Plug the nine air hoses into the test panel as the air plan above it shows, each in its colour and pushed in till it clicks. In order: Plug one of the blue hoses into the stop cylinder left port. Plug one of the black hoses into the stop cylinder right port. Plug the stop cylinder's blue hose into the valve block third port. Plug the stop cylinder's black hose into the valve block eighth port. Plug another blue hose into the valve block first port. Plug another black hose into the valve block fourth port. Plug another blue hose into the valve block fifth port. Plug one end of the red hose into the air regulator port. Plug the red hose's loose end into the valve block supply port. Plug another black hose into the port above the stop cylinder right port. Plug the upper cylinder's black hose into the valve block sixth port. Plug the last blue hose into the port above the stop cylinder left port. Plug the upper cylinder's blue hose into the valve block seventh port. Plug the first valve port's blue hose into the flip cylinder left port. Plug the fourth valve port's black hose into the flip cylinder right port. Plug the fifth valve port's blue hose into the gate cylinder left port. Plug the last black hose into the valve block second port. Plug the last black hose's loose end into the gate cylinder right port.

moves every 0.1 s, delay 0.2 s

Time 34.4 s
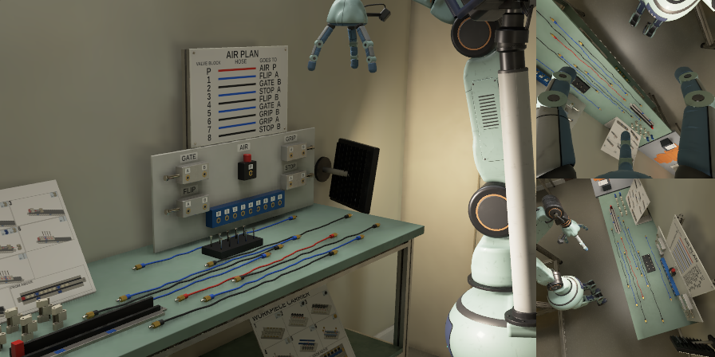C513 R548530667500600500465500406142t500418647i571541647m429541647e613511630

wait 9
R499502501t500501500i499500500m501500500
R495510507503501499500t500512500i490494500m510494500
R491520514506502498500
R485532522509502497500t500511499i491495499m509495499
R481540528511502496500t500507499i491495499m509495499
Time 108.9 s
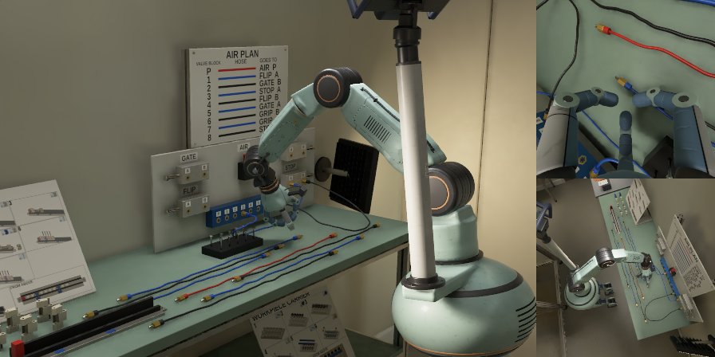C513 R519657773539585536438553442023t500480633i517509632m483510632e547547710

R510517508500498500500
R512524510500497500500
R512526510500497500500
R508520507
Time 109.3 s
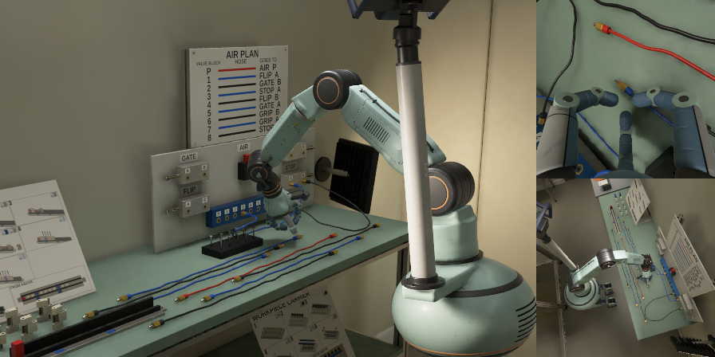C513 R522662775538585537440553441023t500480633i517509632m483510632e547549712

R504512503t500505500i496498500m504497500
R502506501
Ri496498500m504498500
R501504500t500499499i496498500m505499500
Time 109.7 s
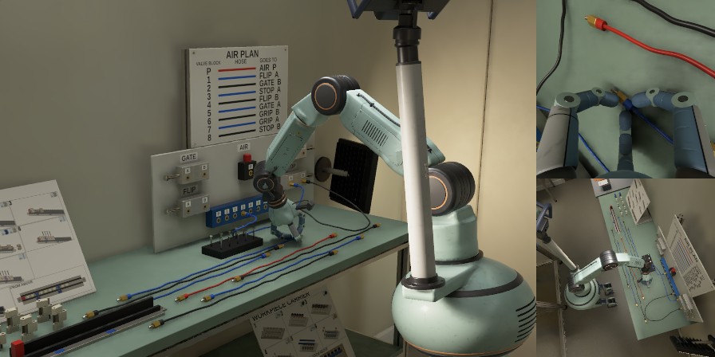C513 R525669777537585538441553440019t500483633i515508632m485508632e546553715

Rt500499500i496498500m505498500
R501505500i500501500
R501504501500500500500t500503499i496500498m504500498
R501500500t500504498i496500497m504500497
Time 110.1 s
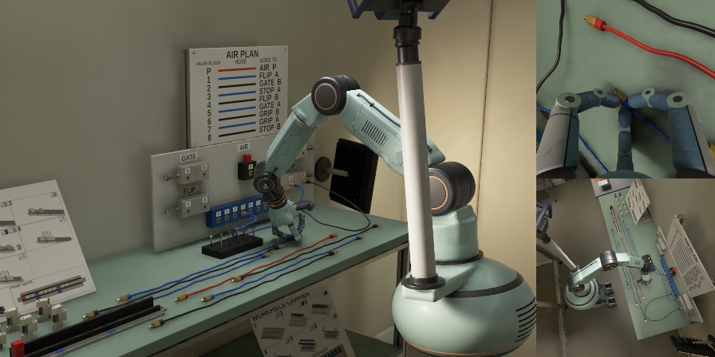C513 R525669777537585538441553440013t500483632i513505633m488505633e546553715

R500494500
R498487498i495499497m504499497
R496481496m505499497
R496480495t500501499i494498496m506498496
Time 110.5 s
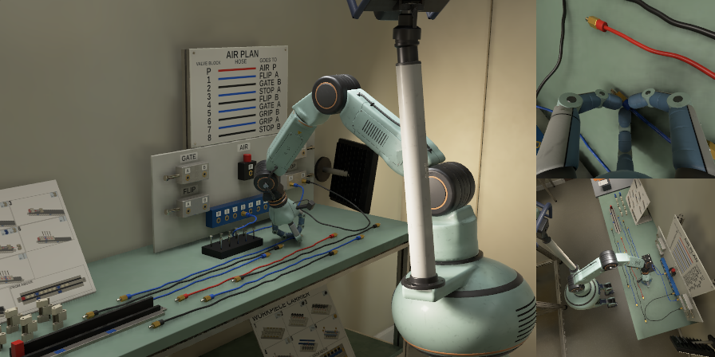C513 R525667777537585538441553439011t500486631i513506632m489505632e547552715

R496484496t500502499i493498496
R498491498i492497495m507498495
Rt500502499m508498494
Ri491497495m509497494
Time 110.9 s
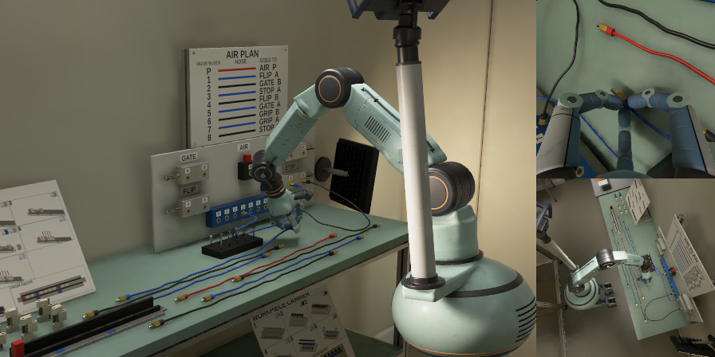C513 R523660775537585538441553440010t500487630i512505632m489505632e548548712

Rt500502499i490497494m510497493
Rt500503499i490496493m510497493
R500499500i489496493m511496493
R500493500500497503500t500504498i489496492m511496492
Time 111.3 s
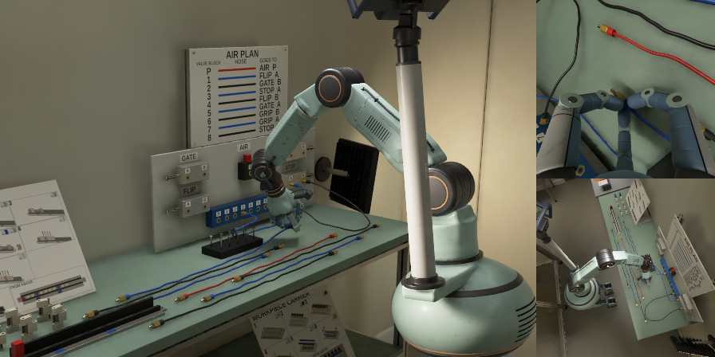C513 R523660775537585538441553440009t500488629i512505632m488504632e549547712

R500486500499493506500i488495492m512496491
R498477500499488509500
R495471499500484512500
R492470499501482514500
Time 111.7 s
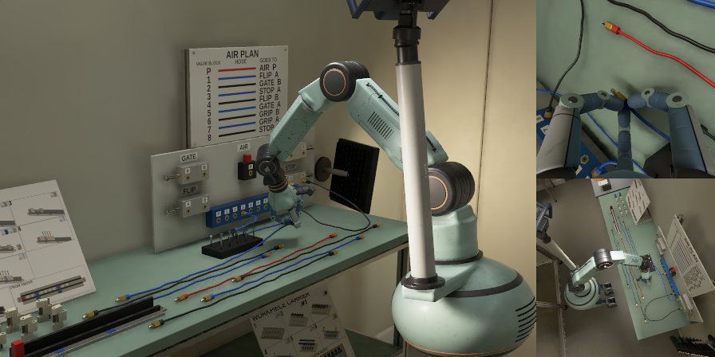C513 R523656775529587540442549435009t500488629i512505632m488504632e551543711

R488471498502482514500
R484472498503482513500
R483473499504482513500
R483475499505481513500
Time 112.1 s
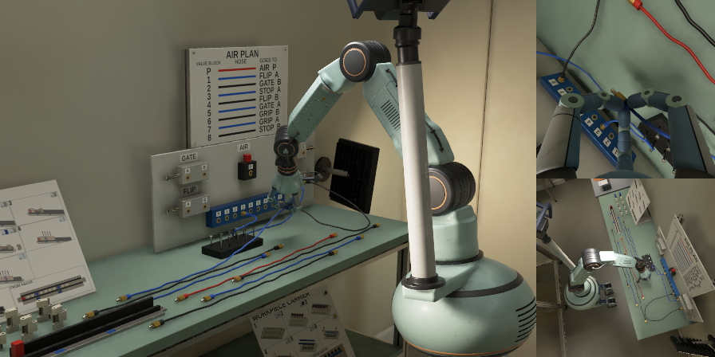C513 R517643775500589546453541422009t500488629i512505632m489504632e563530704

R483477498506481512500
R482481498506481512500
R480487498506481511500
R478496498507480511500
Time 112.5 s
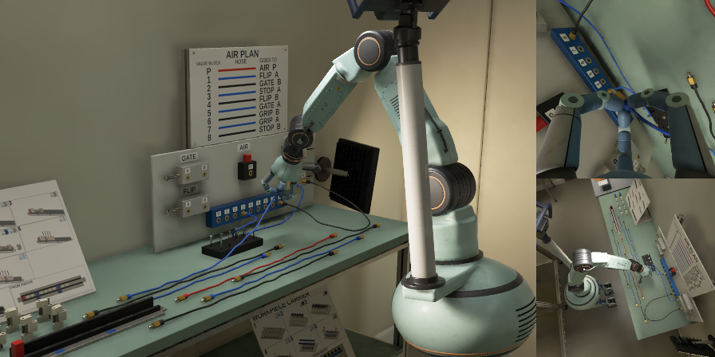C513 R509632774471582549469540414008t500489629i512505632m489504632e571523698

R475504499508478512500
R473517499509477512500
R471529499509477513500
R470539499509478514500
